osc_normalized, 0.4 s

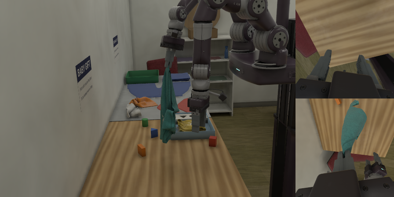R 467 84 484, 23 16 -96, -96 -13 -26, 4. L 361 278 266, 5 2 -100, -49 -87 -4, 60. Base. Camera 528 1400 734, 3 -96 -29, -100 -1 -5

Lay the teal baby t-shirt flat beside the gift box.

[0.045, 0.008, 0.003, -0.050, -0.031, 0.194, 0.87, -0.017, -0.054, 0.045, 0.039, -0.227, 0.094, -0.27, 0.000, 0.000, 0.000]
